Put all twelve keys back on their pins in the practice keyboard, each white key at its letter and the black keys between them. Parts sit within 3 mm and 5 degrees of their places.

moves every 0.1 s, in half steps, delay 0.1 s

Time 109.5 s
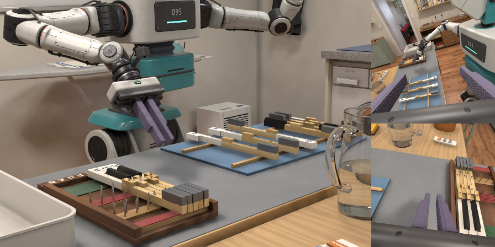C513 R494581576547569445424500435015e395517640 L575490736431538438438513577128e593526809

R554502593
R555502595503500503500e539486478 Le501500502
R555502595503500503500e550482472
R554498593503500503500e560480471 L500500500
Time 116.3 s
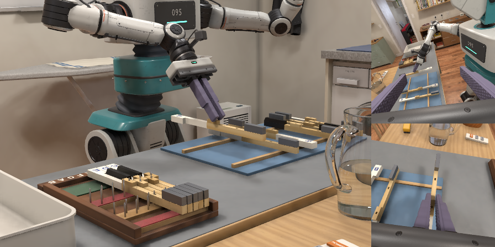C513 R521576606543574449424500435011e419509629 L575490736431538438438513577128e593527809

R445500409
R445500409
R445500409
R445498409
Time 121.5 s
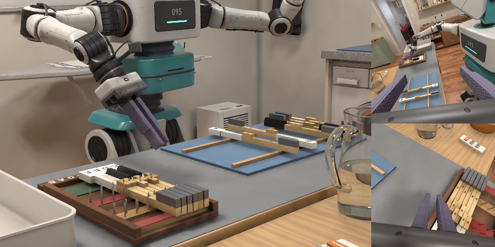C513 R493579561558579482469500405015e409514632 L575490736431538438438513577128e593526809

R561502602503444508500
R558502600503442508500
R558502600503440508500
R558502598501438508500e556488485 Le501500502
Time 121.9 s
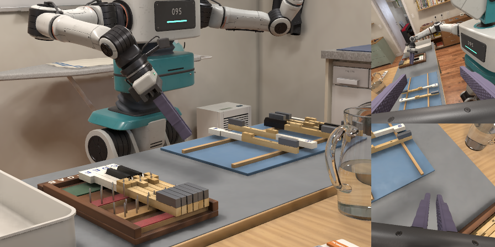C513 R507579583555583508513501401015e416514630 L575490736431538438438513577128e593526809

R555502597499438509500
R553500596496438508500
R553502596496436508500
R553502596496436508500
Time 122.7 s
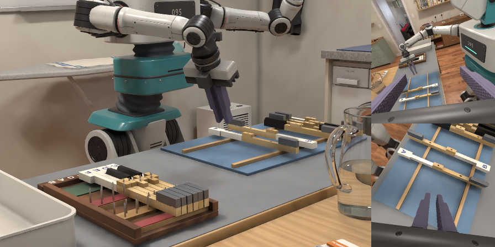C513 R531580625519590540589501454015e449510627 L575490736431538438438513577128e593526809

R553502590492442503500
R554500587492444501500
R554500587492446501500
R554502587494448500500e587494542
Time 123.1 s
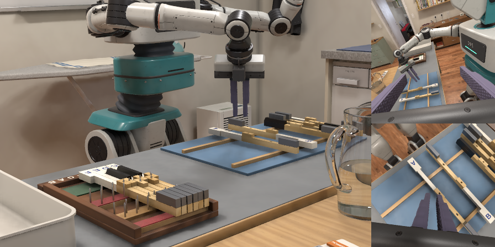C513 R543580644500592539600501496015e469509632 L575490736432538438438513577128e593526809

R556502588493452498500e587492548
R556500586493456498500e582496554
R554504581495458498500e575500558
R548508572497462497500e569506558
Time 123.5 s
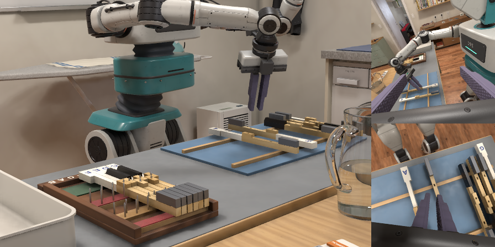C513 R555580663489594532595501531015e489508644 L575490736431538438438513577128e593526809

R534512549497474497500
R518512528497486499500
R508508512499494498500
hold
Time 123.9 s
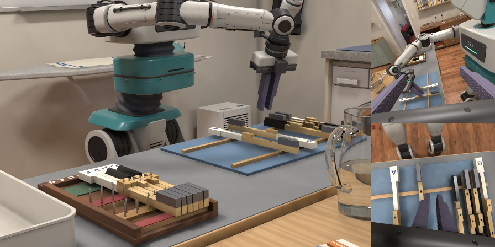C513 R561583671485595529590501543015e496510651 L575490736431538438438513577128e593526809

hold
hold
B503500505
B511500519
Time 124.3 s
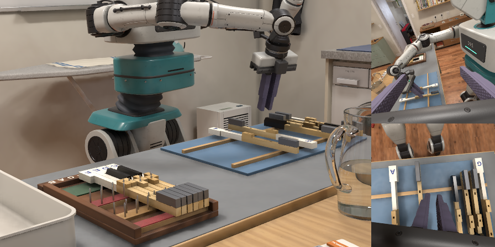C513 R561583671486595529590500544015e497510650 L576490736432538438437513577128e593526810

B521501537
R503502501 L504502501 B529501551
R503502503 B533502557
L501500502 B531502554
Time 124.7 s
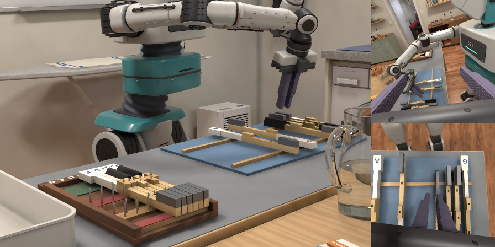C513 R582583678482595527583500556015e520510649 L587490745441538429427513567128e594526820

R500500500 B525501542
B514500525
R497498497
L495498498
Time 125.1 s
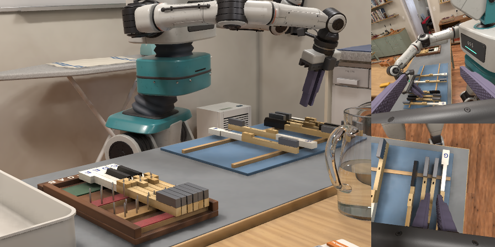C513 R594583684479595525578501563015e536510649 L594490751448538424421513561128e594526826

hold
hold
hold
hold
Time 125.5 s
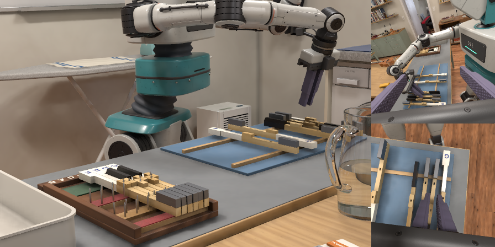C513 R594583683480595525578500563015e535510649 L593490751447538424422513561128e594526826

R504508494
R510520486
R516532480
R517538477
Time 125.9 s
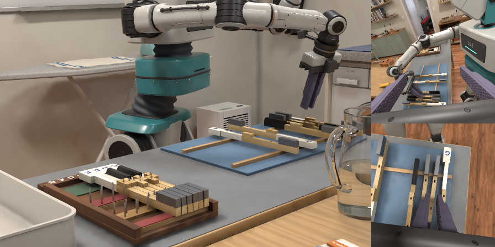C513 R596586681479595525578500563015e536513651 L593490751447538424422513561128e594526826

R512536485
R506532494
R502526499
R500520500
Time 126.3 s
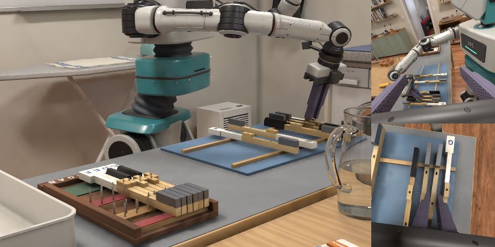C513 R597594679479595525578500563015e537518653 L593490751447538424422513561128e594526826

R500512500
hold
hold
R497500499
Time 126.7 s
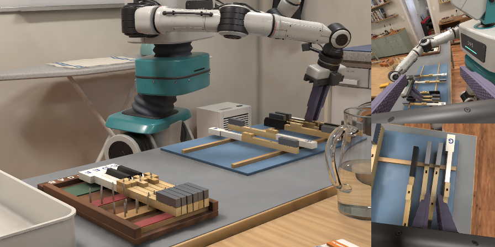C513 R597594679479595525578500563015e538518654 L593490751447538424422513561128e594526826

R496492501502500499500
R488488515
R480490526
R483496519
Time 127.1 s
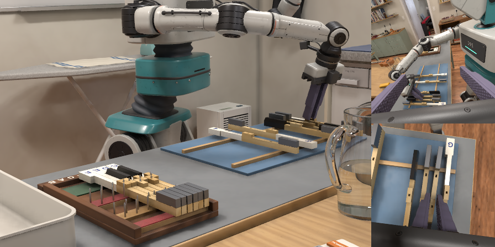C513 R595592682480595525578500563015e536516650 L593490751447538424422513561128e594526826

R494498506
hold
hold
R500506500500500500508
R500512500
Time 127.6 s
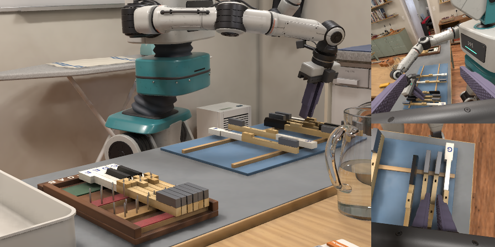C513 R594592682480595526578500563015e535516649 L593490751447538424422513561128e594526826

R500516500
R502514499
R504510494
R507504489
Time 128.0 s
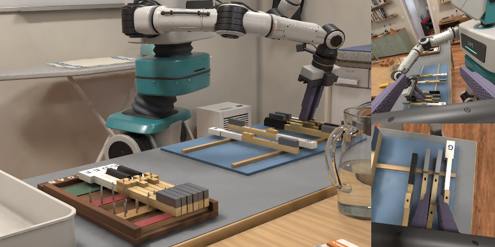C513 R594595682480595526578500563023e536517650 L593490751447538424422513561128e594526826

R510500486
R514500485
R512502485
R510502486
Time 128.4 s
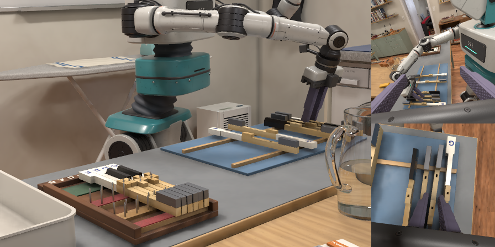C513 R596595679480594526578500563023e537518652 L593490751447538424422513561128e594526826

R506502494
R502502499
R499502503
hold
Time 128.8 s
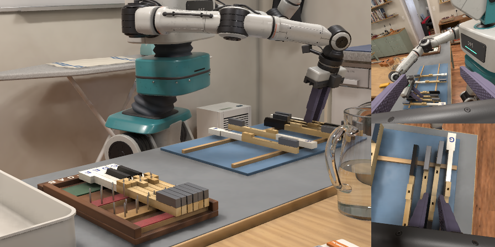C513 R597595678480595526578500563023e537519653 L593490751447538424422513561128e594526826

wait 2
R501500502500500500477
hold
R501500502
hold
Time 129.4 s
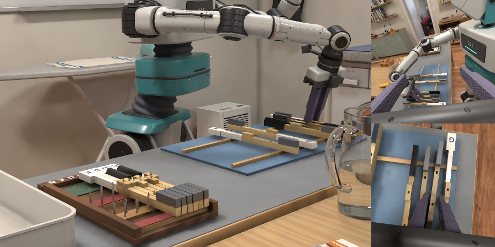C513 R597595679480595525578500563021e537519653 L593490751447538424422513561128e594526826

hold
hold
hold
R500486500
R500468500
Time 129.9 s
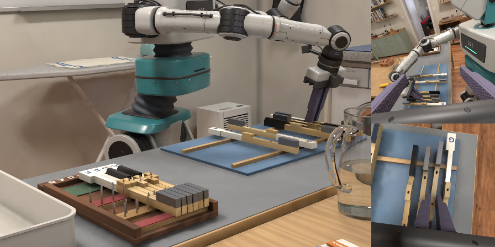C513 R597594679480595525578500563012e537518653 L593490751447538424422513561128e594526826

R499440498500502500500
R496420495500506500500
R484414478500518500500
R465422459501528502500e451444432
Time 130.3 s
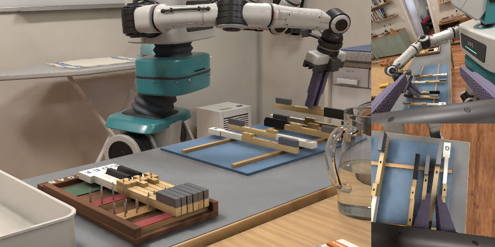C513 R596579677482595526582500557012e534509647 L593490751447538424422513561128e594526826

R448446437503534501500
R438472424503538501500
R433490417501540502500
R432496416501542502500
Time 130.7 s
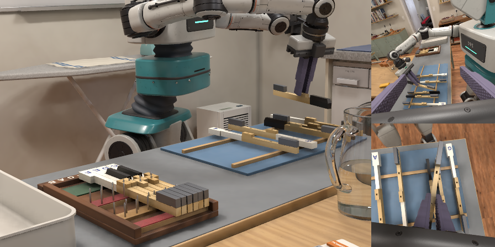C513 R583571661490595531595500532012e516502628 L593490750447538424422513561128e594526826

R434498415501546502500
R434500415500546500500
R434500415500548500500e395496454
R434500415501550502500
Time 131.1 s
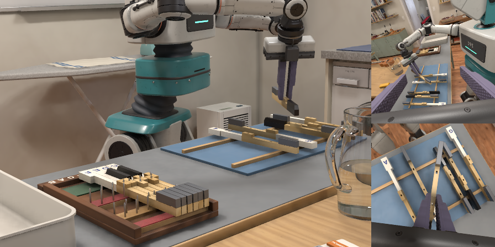C513 R568571643502595532600499496012e492502615 L593490751447538424422513561128e594526826

R434500415501552502500
R434500415499552503500
R434500415500552500500
R434500413500554500500
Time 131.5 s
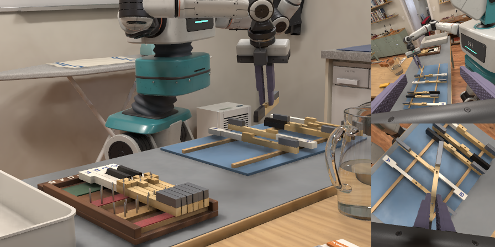C513 R553571624514594529590500457012e469505611 L593490751447538424422513561128e594526826

R433500411501556502500
R434500413499556503500
R435498412498556501500
R435498410500556500500
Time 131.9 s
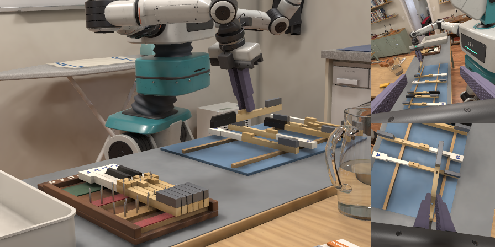C513 R538571605525595521564500423012e449511613 L593490751447538424422513561128e594526826

R433500411500556500500
R433500411501556502500
R433500411499554503500
R430500410498554501500
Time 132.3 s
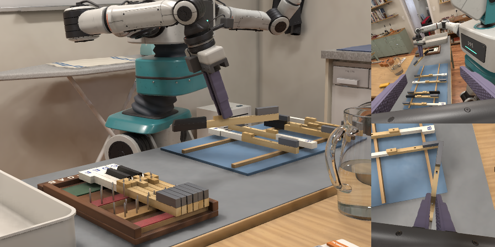C513 R523571586531595509526500404012e437515617 L593490751447538424422513561128e594526826

R430500410498554501500
R430500410500552500500
R430500410500552500500e482516508 Le499500498
R429500411498550501500
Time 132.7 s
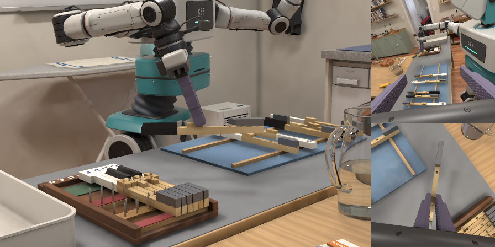C513 R507571566532595496486501401012e431519620 L593490751447538424422513561128e594526826

R429500412498548501500
R429500412498546501500
R429500411498544501500
R429500411499544503500
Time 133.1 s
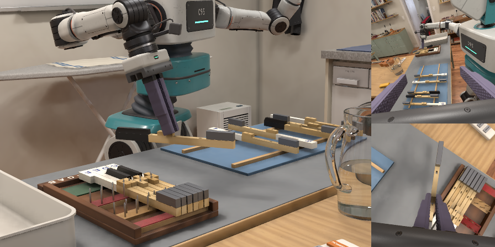C513 R491571547529595485452501412012e431519620 L593490751447538424422513561128e594526826

R429506412499540503500
R432514416498536501500
R445528428498534501500
R460540446498528501500
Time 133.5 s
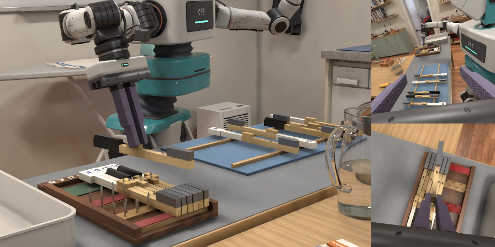C513 R476575529523595478429501430012e438515616 L593490751447538424422513561128e594526826

R479540471498516501500
R495532491
R500516500
hold
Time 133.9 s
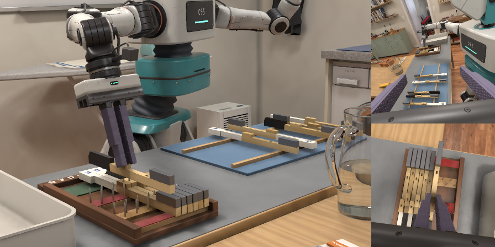C513 R473581526521595476424500435012e441516615 L593490751447538424422513561128e594526826

R500500500500500500500
hold
R501502502
R501506502
R497512503
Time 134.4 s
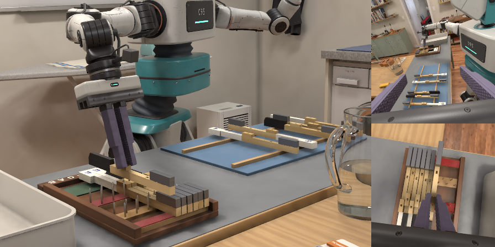C513 R473582526521595476424500435012e440516615 L593490751447538424422513561128e594526826

R499514503
R498514501
R500518500
R502524499
